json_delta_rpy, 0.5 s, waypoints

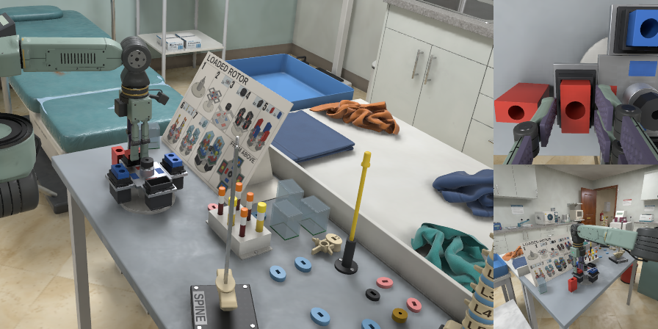R 575 320 111, 0 1 -100, 7 -100 -1, 37. Base. Camera 165 -917 788, 45 75 -48, 88 -47 8

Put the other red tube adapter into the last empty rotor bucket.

{"arm": {"position": {"x": -1.2, "y": 4.4, "z": 29.3}, "rotation": {"roll": 0.0, "pitch": -0.1, "yaw": 12.7}, "grip": 0.41}, "base": {"forward": -0.1, "left": -0.1, "turn_left": 0.0}}
